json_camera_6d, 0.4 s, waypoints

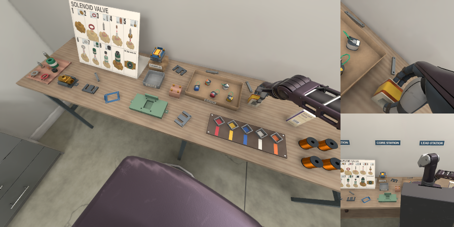R 407 -75 600, 0 49 87, 35 -82 46, 42, tips 13 12 105, 20 67 106, 5 66 106, -9 34 56, -18 33 50. Base. Camera 1232, 0 -50 -87
{"arm": {"position": [0.407, -0.075, 0.600], "rotation": [-0.938, -0.301, 0.172, 0.347, -0.816, 0.463], "gripper": 0.042, "thumb": [0.013, 0.012, 0.105], "index": [0.020, 0.067, 0.106], "middle": [0.005, 0.066, 0.106], "ring": [-0.009, 0.034, 0.056], "little": [-0.018, 0.033, 0.050]}, "base": [0.000, 0.000, 0.000]}

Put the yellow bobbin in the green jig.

{"arm": {"position": [0.407, -0.075, 0.600], "rotation": [-0.938, -0.301, 0.172, 0.347, -0.816, 0.463], "gripper": 0.018, "thumb": [0.013, 0.018, 0.105], "index": [0.020, 0.058, 0.106], "middle": [0.005, 0.057, 0.106], "ring": [-0.009, 0.034, 0.056], "little": [-0.017, 0.033, 0.050]}, "base": [0.000, 0.000, 0.000]}
